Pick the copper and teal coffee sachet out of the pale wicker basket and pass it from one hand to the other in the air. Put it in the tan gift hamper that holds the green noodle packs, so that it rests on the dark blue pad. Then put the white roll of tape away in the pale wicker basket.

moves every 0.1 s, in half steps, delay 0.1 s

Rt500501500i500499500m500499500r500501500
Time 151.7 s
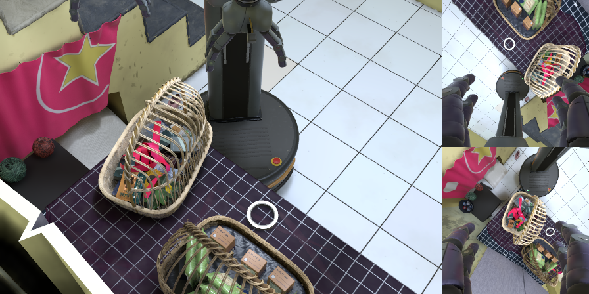C556 R428714498500600500600500506151t522413676i522587676m478587676r478413676e384673591 L511728468500600500400500494151t522588676i522412676m478412676r478588676e602679520

R499506498500496500500t500509500i500491500m500491500r500509500
R498516497498490501500t500512500i500488500m500488500r500512500
R496534493496480501500t500511500i500489500m500489500r500511500
R491552489492468503500t500508499i500490499m500490499r500510499
R487570484491458504500t500505500i500489500m500489500r500511500
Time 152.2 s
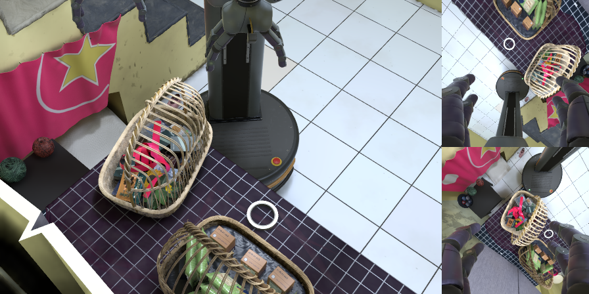C556 R427721496499600497598501521127t522426676i522573676m478573676r478427676e381679591 L511728468500600500400500494151t522588676i522412676m478412676r478588676e602679520

R485582481489450505500t500505500i500489500m500489500r500511500
R484588479490446507500t500506500i500488500m500488500r500512500
R487590480490446507500t500508500i500489500m500489500r500511500
R488592482489446509500t500508500i500489500m500489500r500511500
R486592483489446512500t500508500i500488500m500488500r500512500
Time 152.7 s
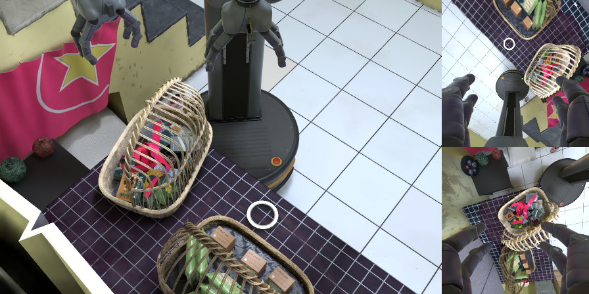C556 R423745490498599486575510565100t522437676i522556676m478556676r478444676e372695590 L511728468500600500400500494151t522588676i522412676m478412676r478588676e602679520

R485590481489446512500t500509500i500488500m500488500r500512500
R485590481489446512500t500509500i500488500m500488500r500512500
R482592481490448514500t500509500i500495500m500495500r500505500
R481592479490448514500t500509500i500495500m500495500r500505500
R482592476489448517500t500511500
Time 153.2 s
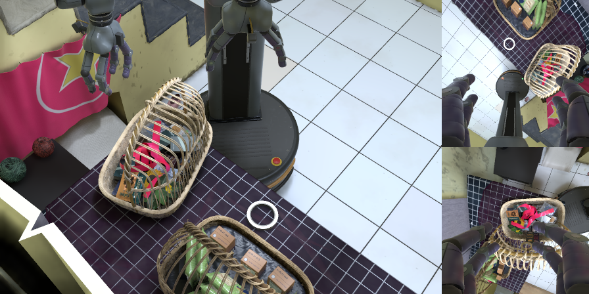C556 R418771484496597476531524592073t522450676i522543676m478543676r478457676e372698594 L511728468500600500400500494151t522588676i522412676m478412676r478588676e602679520

R482592476489448517500t500503500i500493499m500493499r500507499
R482592476491448518500t500510498i500482496m500482496r500518496
R482592473489448519500t500502500i500498500m500498500r500502500
R483592471490450521500t500510499i500492499m500492499r500508499
R486592471491450523500t500499501i500510502m500510502r500490502
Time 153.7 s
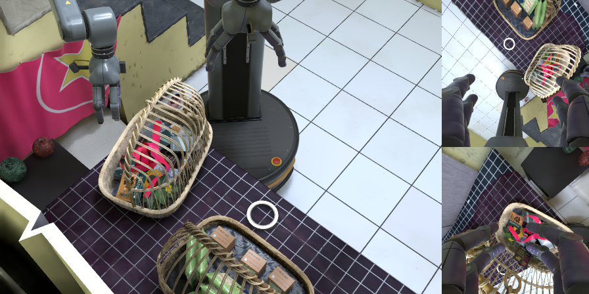C556 R414796476494594465479533592053t522460675i522533675m478533675r478467675e370702588 L511728468500600500400500494151t522588676i522412676m478412676r478588676e602679520

R489592469491450523500
R492592467489450524500
R494590466491452526500t500499500
R500590464492452527500
R506588462492452527500
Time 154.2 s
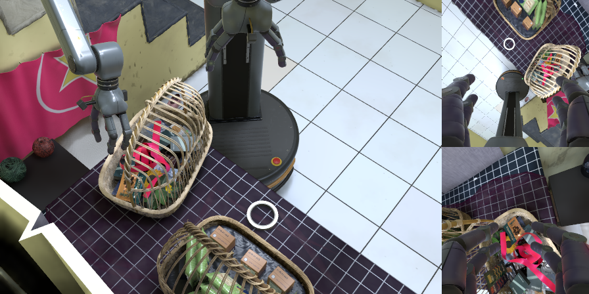C556 R413821467492589455432528568061t522459676i522540676m478540676r478460676e367714576 L511728468500600500400500494151t522588676i522412676m478412676r478588676e602679520

R512586461490454528500
R516578463492458527500
R519568468493462526500
R515550476494472521500
R511532483494482513500
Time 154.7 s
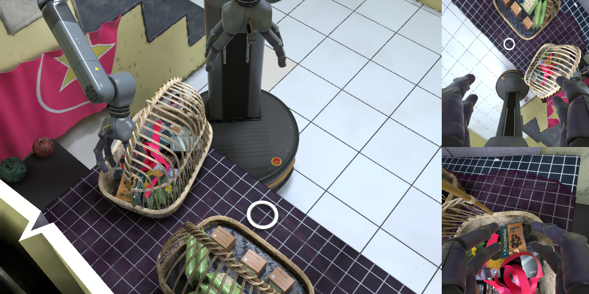C556 R417841457491584447407512535061t522460676i522540676m478540676r478460676e368732567 L511728468500600500400500494151t522588676i522412676m478412676r478588676e602679520

R503516491497492507500
R501506497499498503500
hold
R500500500
hold
R499506498
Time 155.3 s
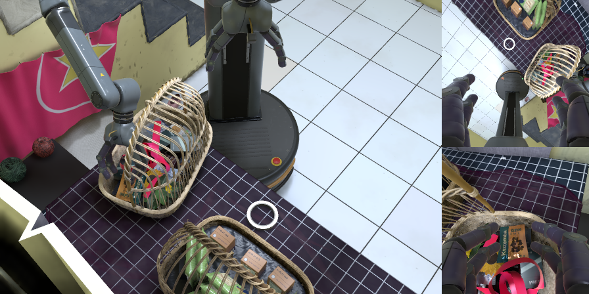C556 R418843456491583445405510531061t522460676i522540676m478540676r478460676e368735566 L511728468500600500400500494151t522588676i522412676m478412676r478588676e602679520

R501516497
R501530494
R499540491
R499542491
R499536491
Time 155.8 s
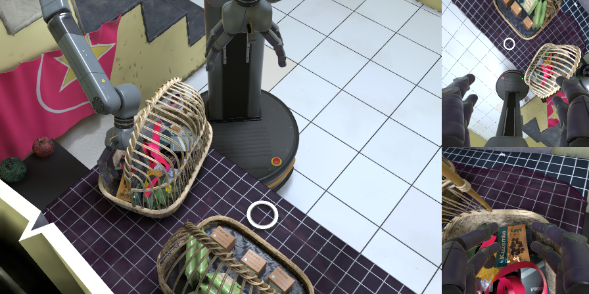C556 R418850454491583445405510531061t522460676i522540676m478540676r478460676e370741563 L511728468500600500400500494151t522588676i522412676m478412676r478588676e602679520

R497526492
R497516495
R499508498
hold
hold
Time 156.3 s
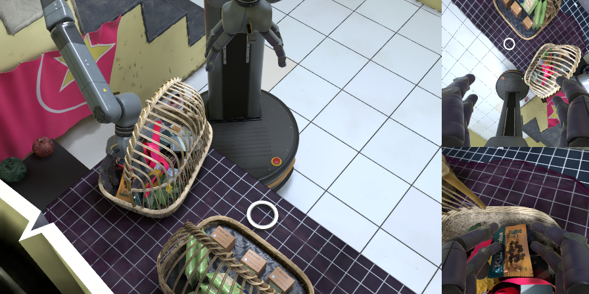C556 R417856453491583445405510531061t522460676i522540676m478540676r478460676e370744562 L511728468500600500400500494151t522588676i522412676m478412676r478588676e602679520

hold
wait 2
Rt500504500i500496500m500496500r500504500
Rt500505500i500495500m500495500r500505500
Rt500505500i500495500m500495500r500505500
Rt500505500i500495500m500495500r500505500
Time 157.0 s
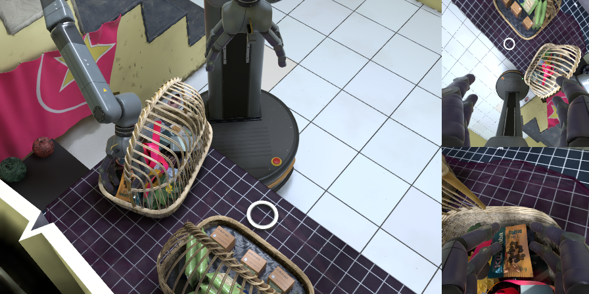C556 R417855453491583445405510531053t522464676i522536676m478536676r478463676e370744562 L511728468500600500400500494151t522588676i522412676m478412676r478588676e602679520

Rt500505500i500495500m500495500r500505500
Rt500505500i500495500m500495500r500505500
Rt500505500i500495500m500495500r500505500
Rt500505500i500495500m500494500r500506500
Rt500505500i500495500m500494500r500506500
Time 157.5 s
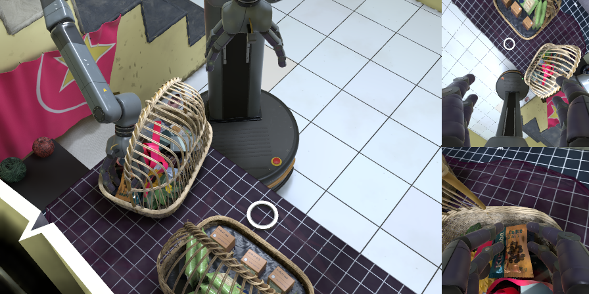C556 R417855453491583445405510531038t522472676i522529676m478532676r478468677e370744562 L511728468500600500400500494151t522588676i522412676m478412676r478588676e602679520

Rt500505500i500495500m500494499r500506499
Rt500505500i500495500m500494499r500507499
Rt500505500i500495500m500494499r500506499
Rt500505500i500495500m500495500r500505500
Rt500505500i500495500m500496500r500505500
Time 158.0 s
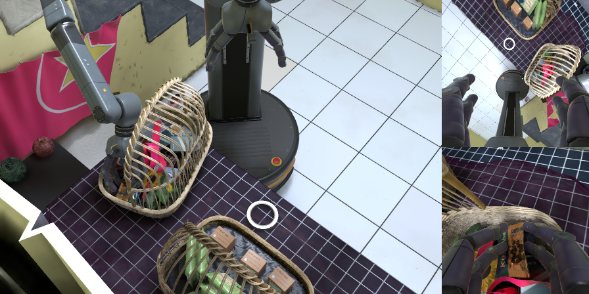C556 R417855453491583445405510531023t522479676i522522676m478524676r478476676e370744562 L511728468500600500400500494151t522588676i522412676m478412676r478588676e602679520

Rt500505500i500495500m500496500r500504500
Rt500505500i500495500m500495500r500505500
Rt500505500i500495500r500505500
Rt500505500i500495500m500495500r500505500
Rt500505500i500495500m500495500r500506500
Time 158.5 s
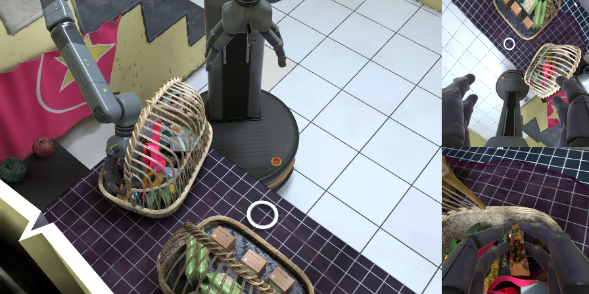C556 R417855453491583445405510531008t522487676i522515676m478519676r478480677e370744562 L511728468500600500400500494151t522588676i522412676m478412676r478588676e602679520

Rt500505500i500495500m500495500r500506499
Rt500505500i500495500m500494500r500507499
Rt500505500i500495500m500494500r500507499
Rt500505500i500495500m500494500
Rt500505500i500494500m500493500r500506500
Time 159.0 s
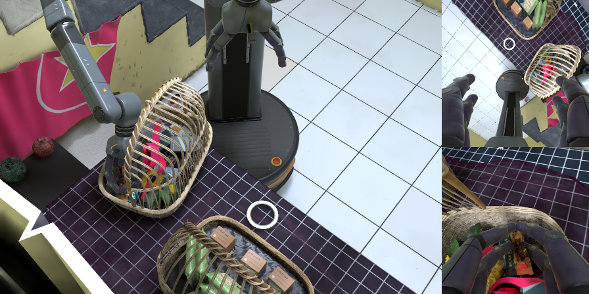C556 R417855453491583445405510531000t522493676i522510677m478512677r478487676e370744562 L511728468500600500400500494151t522588676i522412676m478412676r478588676e602679520

Ri500493499m500493499r500506499
Ri500492498m500492499r500507499
Ri500492498m500492499r500508499
Rr500508499
Rt500507497i500491496m500493497r500508497
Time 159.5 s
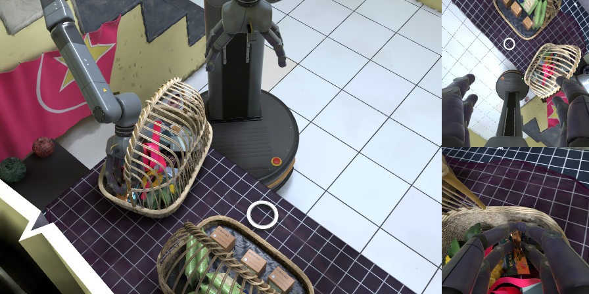C556 R417855453491583445405510531000t522494678i522509678m478508678r478488679e370744562 L511728468500600500400500494151t522588676i522412676m478412676r478588676e602679520

Rt500511496i500486494m500488494r500513494
Rt500514494i500480491m500482491r500519491
Rt500515493i500478490m500480490r500521490
hold
R502496499
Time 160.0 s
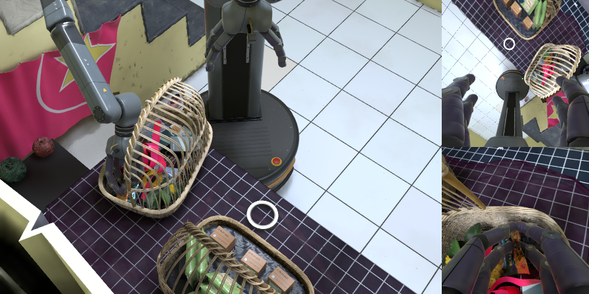C556 R417855453491583445405510531000t522495677i522508678m478508678r478489678e370744562 L511728468500600500400500494151t522588676i522412676m478412676r478588676e602679520

R501490497r500520490
R497480492
R496468486
R493454486498500501500
R492442488496500501500
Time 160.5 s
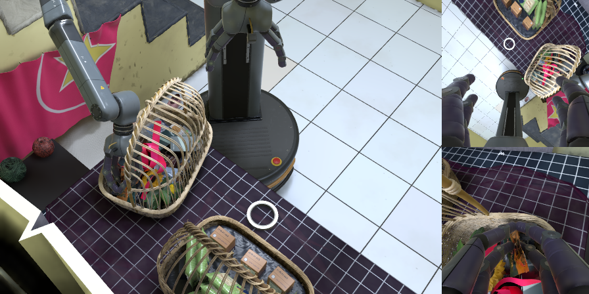C556 R416848450490583445405510531000t522495677i522508678m478508677r478488678e370741563 L511728468500600500400500494151t522588676i522412676m478412676r478588676e602679520

R489430491491500501500
R486418493487500502500
R486420497485500503500
R487434499487500502500
R493456500491500501500
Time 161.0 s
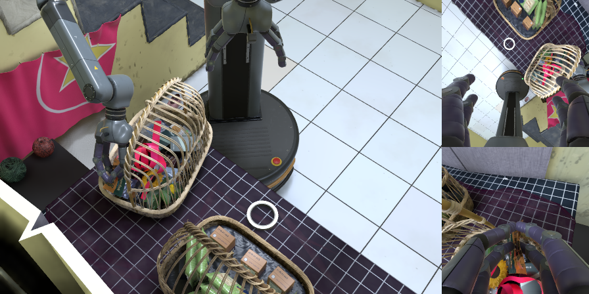C556 R413828449489576436405512530000t522495677i522508678m478508678r478489677e367728568 L511728468500600500400500494151t522588676i522412676m478412676r478588676e602679520

R497480499
R499496498498500501500
hold
R501502502
hold
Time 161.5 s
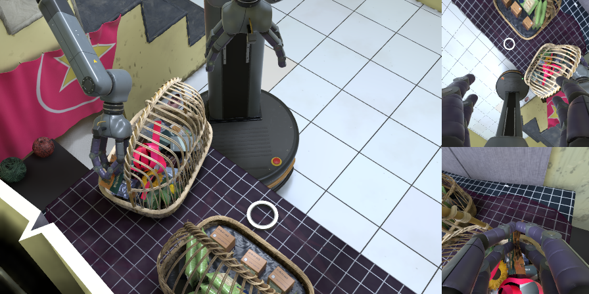C556 R412826448488574434405511530000t522495677i522508678m478508677r478489677e367726569 L511728468500600500400500494151t522588676i522412676m478412676r478588676e602679520

hold
hold
hold
hold
hold
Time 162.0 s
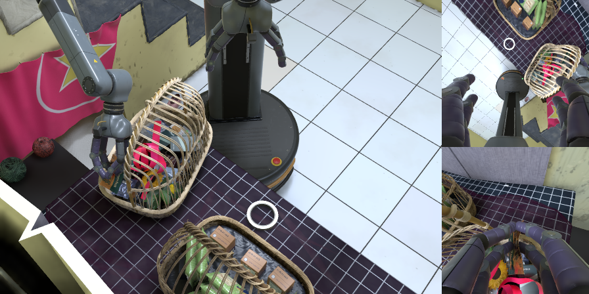C556 R412826448488574434405511530000t522495677i522508678m478507677r478488678e367726569 L511728468500600500400500494151t522588676i522412676m478412676r478588676e602679520

hold
hold
hold
hold
hold
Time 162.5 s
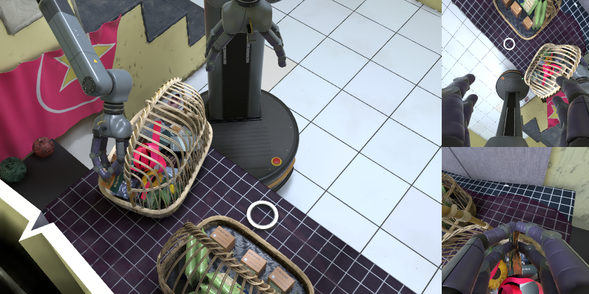C556 R412826448488574434405511530000t522495677i522508678m478507676r478488678e367726569 L511728468500600500400500494151t522588676i522412676m478412676r478588676e602679520

hold
hold
hold
hold
hold
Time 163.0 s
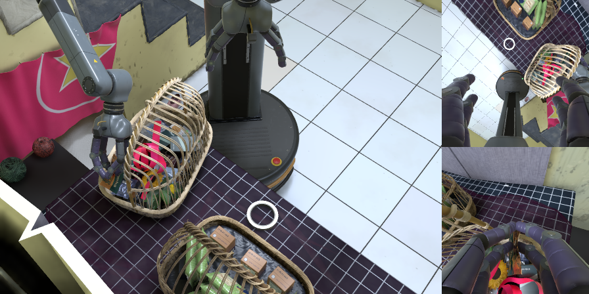C556 R412826448488574434405511530000t522495677i522508678m478507676r478487678e367726569 L511728468500600500400500494151t522588676i522412676m478412676r478588676e602679520

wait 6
Rm500482492
hold
hold
hold
hold
hold
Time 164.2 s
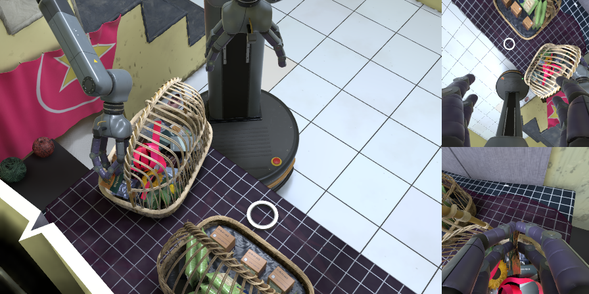C556 R412826448488574434405511530000t522495677i522508678m478506676r478487678e367726569 L511728468500600500400500494151t522588676i522412676m478412676r478588676e602679520

hold
hold
hold
hold
hold
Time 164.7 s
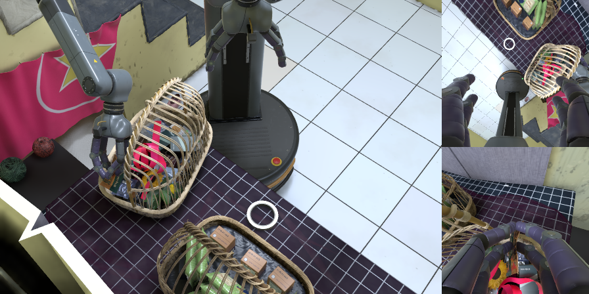C556 R412826448488574434405511530000t522495677i522508678m478505676r478486679e367726569 L511728468500600500400500494151t522588676i522412676m478412676r478588676e602679520

hold
hold
hold
Rr500524489
hold
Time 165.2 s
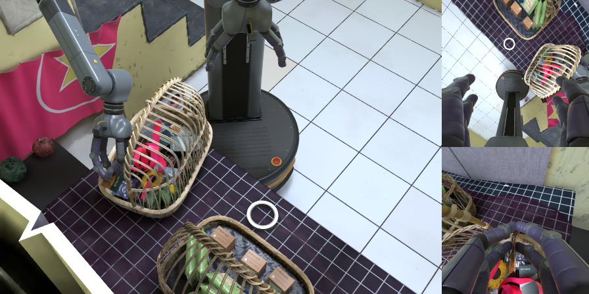C556 R412826448488574434405511530000t522495677i522508678m478504675r478485679e367726569 L511728468500600500400500494151t522588676i522412676m478412676r478588676e602679520

hold
hold
Rm500486494
hold
hold
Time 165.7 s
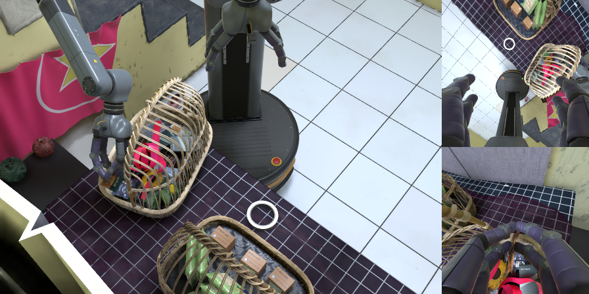C556 R412826448488574434405511530000t522495677i522508678m478503674r478484680e367726569 L511728468500600500400500494151t522588676i522412676m478412676r478588676e602679520

hold
hold
hold
hold
hold
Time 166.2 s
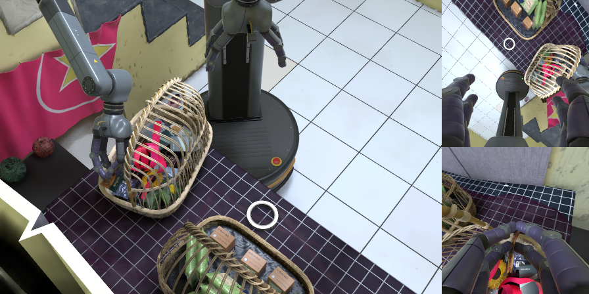C556 R412826448488574434405511530000t522495677i522508678m478503674r478484680e367726569 L511728468500600500400500494151t522588676i522412676m478412676r478588676e602679520

hold
hold
hold
hold
hold
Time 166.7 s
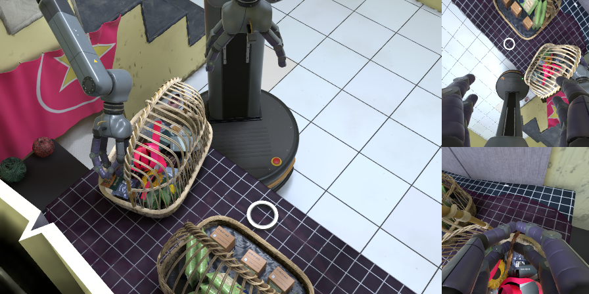C556 R412826448488574434405511530000t522495677i522508678m478502674r478484680e367726569 L511728468500600500400500494151t522588676i522412676m478412676r478588676e602679520

hold
hold
hold
hold
hold
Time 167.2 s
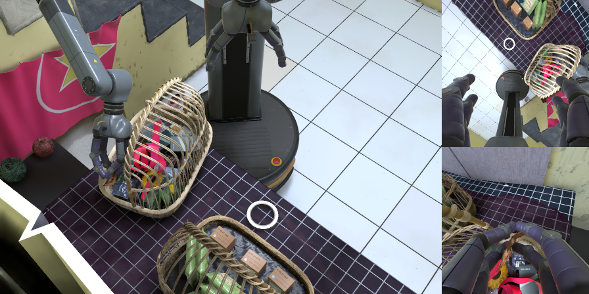C556 R412826448488574434405511530000t522495677i522508678m478502673r478484680e367726569 L511728468500600500400500494151t522588676i522412676m478412676r478588676e602679520

hold
hold
hold
hold
hold
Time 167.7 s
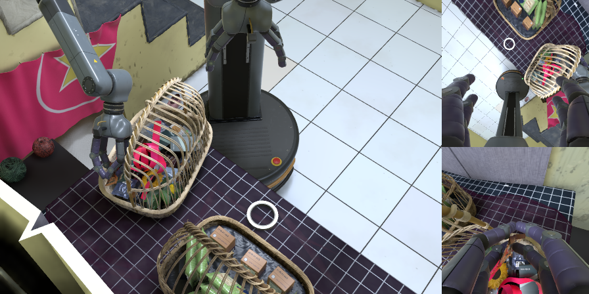C556 R412826448488574434405511530000t522495677i522508678m478502674r478484680e367726569 L511728468500600500400500494151t522588676i522412676m478412676r478588676e602679520

hold
hold
hold
hold
hold
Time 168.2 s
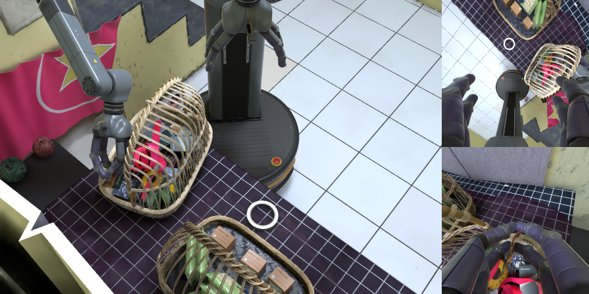C556 R412826448488574434405511530000t522495677i522508678m478502674r478484680e367726569 L511728468500600500400500494151t522588676i522412676m478412676r478588676e602679520

hold
hold
hold
hold
hold
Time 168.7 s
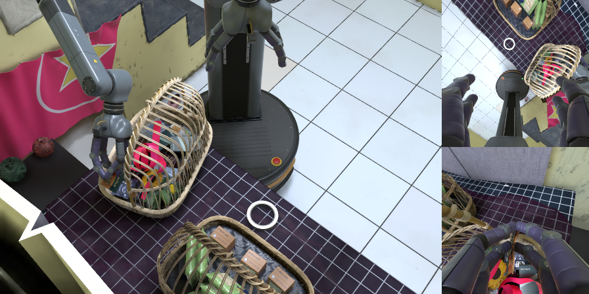C556 R412826448488574434405511530000t522495677i522508678m478503674r478484680e367726569 L511728468500600500400500494151t522588676i522412676m478412676r478588676e602679520

hold
hold
hold
hold
hold
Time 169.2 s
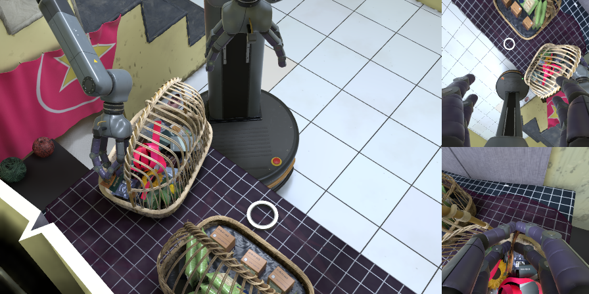C556 R412826448488574434405511530000t522495677i522508678m478502674r478484680e367726569 L511728468500600500400500494151t522588676i522412676m478412676r478588676e602679520

hold
hold
hold
hold
hold
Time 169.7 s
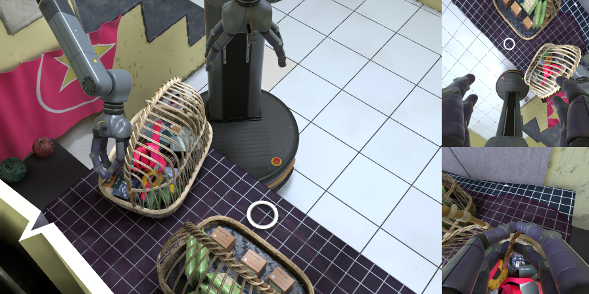C556 R412826448488574434405511530000t522495677i522508678m478502673r478483680e367726569 L511728468500600500400500494151t522588676i522412676m478412676r478588676e602679520

hold
hold
hold
Rm500489496
hold
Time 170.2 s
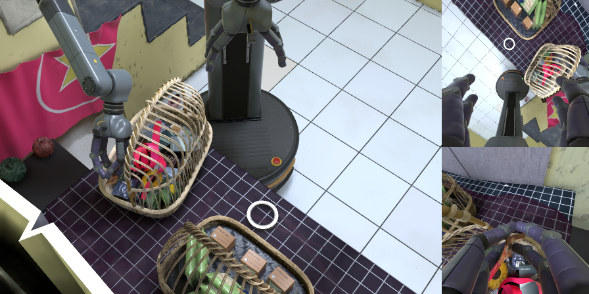C556 R412826448488574434405511530000t522495677i522508678m478500672r478483680e367726569 L511728468500600500400500494151t522588676i522412676m478412676r478588676e602679520

hold
hold
hold
hold
hold
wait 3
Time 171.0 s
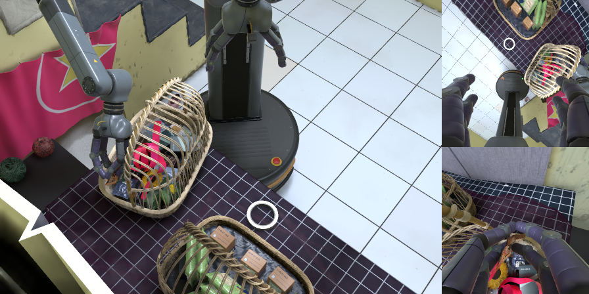C556 R412826448488574434405511530000t522495677i522508678m478500673r478483680e367726569 L511728468500600500400500494151t522588676i522412676m478412676r478588676e602679520

hold
hold
hold
hold
hold
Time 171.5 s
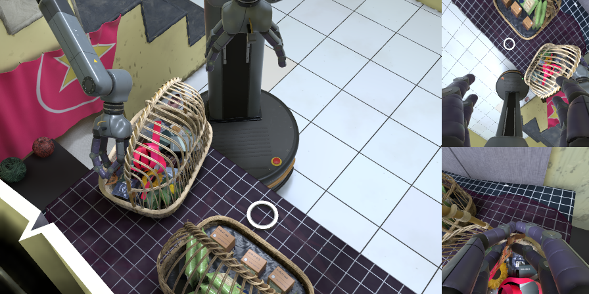C556 R412826448488574434405511530000t522495677i522508678m478500673r478483680e367726569 L511728468500600500400500494151t522588676i522412676m478412676r478588676e602679520

hold
hold
hold
hold
hold
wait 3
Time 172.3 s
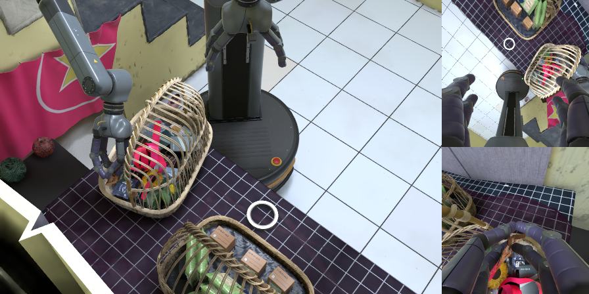C556 R412826448488574434405511530000t522495677i522508678m478500673r478483680e367726569 L511728468500600500400500494151t522588676i522412676m478412676r478588676e602679520

hold
hold
hold
hold
hold
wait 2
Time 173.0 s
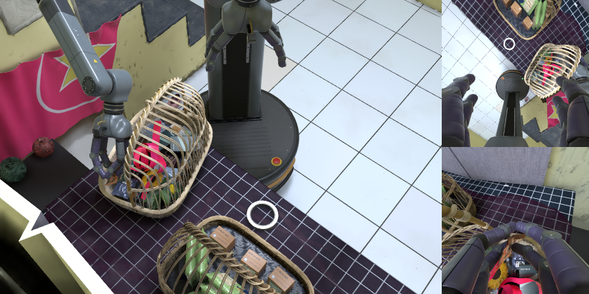C556 R412826448488574434405511530000t522495677i522508678m478500673r478483680e367726569 L511728468500600500400500494151t522588676i522412676m478412676r478588676e602679520

hold
hold
hold
hold
hold
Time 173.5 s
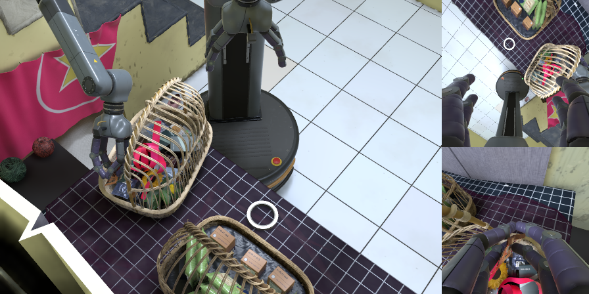C556 R412826448488574434405511530000t522495677i522508678m478500673r478483680e367726569 L511728468500600500400500494151t522588676i522412676m478412676r478588676e602679520

hold
hold
hold
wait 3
R498490504502498499500 L496502498503496505500t500493500i500507500m500507500r500493500
R493478507503494498500 L491504497505490511500t500488500i500512500m500512500r500488500
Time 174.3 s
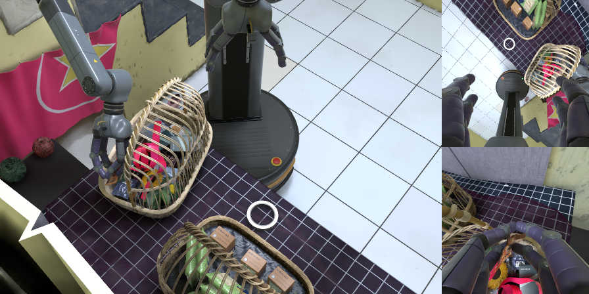C556 R412826449489575434405511529000t522495677i522508678m478500673r478483680e367725570 L510728468500600500400500493151t522587676i522413676m478413676r478587676e602679520

R488460508504488495500 L483508492509480521500t500489500i500512500m500512500r500488500
R486444507506484494500 L476512489513472527500t500491500i500511500m500511500r500489500
R487434502506480494500e501448538 L473514489517470529500t500494500i500511500m500511500r500489500
R488430496506478491500 L472514487517472529500t500495500i500511500m500511500r500489500
R489426491506478491500e504468531 L472514487519472528500t500495500i500511500m500511500r500489500
